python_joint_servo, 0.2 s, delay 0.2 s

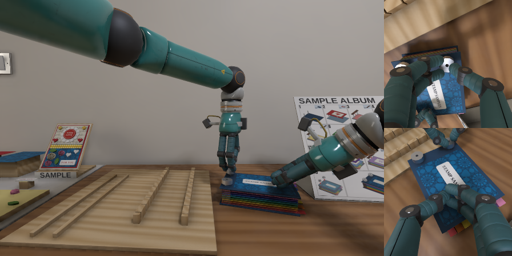R joints 80 13 -24 64 67 -68 47, 625 134 64, 14 76 -63, 98 -18 1, 0, tips 0 -5 145, 12 4 146, -12 4 146. L joints 110 54 -89 56 -77 80 30, 656 265 69, 0 -1 -100, 100 10 0, 6, tips 0 10 143, 12 -14 145, -12 -13 145. Torso joints 400. Base. Head 36 4. Camera 171 53 212, 81 58 -8, 58 -81 0
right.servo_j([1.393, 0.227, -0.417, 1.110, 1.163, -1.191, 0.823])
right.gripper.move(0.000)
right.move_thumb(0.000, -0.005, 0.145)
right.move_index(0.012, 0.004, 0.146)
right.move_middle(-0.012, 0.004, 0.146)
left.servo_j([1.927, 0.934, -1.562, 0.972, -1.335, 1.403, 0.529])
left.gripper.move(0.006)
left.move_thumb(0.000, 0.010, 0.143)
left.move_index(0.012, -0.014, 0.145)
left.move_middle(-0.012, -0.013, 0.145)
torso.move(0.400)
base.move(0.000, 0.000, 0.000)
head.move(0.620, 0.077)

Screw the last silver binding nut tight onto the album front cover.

right.servo_j([1.396, 0.226, -0.417, 1.100, 1.164, -1.192, 0.818])
right.move_thumb(0.000, -0.003, 0.145)
right.move_index(0.012, 0.003, 0.146)
right.move_middle(-0.012, 0.003, 0.146)
left.servo_j([1.895, 0.924, -1.505, 0.959, -1.378, 1.421, -0.364])
left.gripper.move(0.000)
left.move_thumb(0.000, -0.011, 0.131)
left.move_index(0.012, 0.004, 0.137)
left.move_middle(-0.012, 0.004, 0.137)
